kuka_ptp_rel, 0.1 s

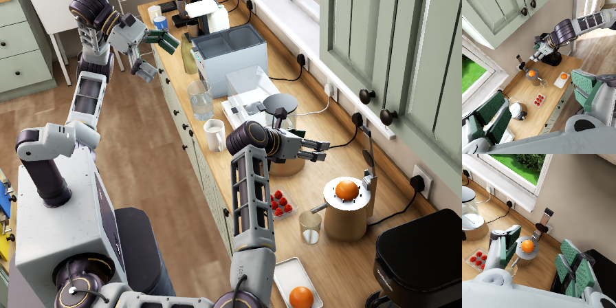R joints 99 39 -76 108 -123 73 49, 666 -43 451, 80 23 -55, 35 -93 11, 75. L joints 122 64 -52 117 -66 94 26, 371 190 665, 61 -47 -64, -66 -75 -8, 112. Torso joints 441. Camera 266 -882 1257, 16 73 -66, 94 -32 -12

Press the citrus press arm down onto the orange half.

R: PTP_REL {A1 -0.58, A2 -3.17, A3 -0.80, A4 -4.23, A5 -1.97, A6 0.33, A7 2.11}
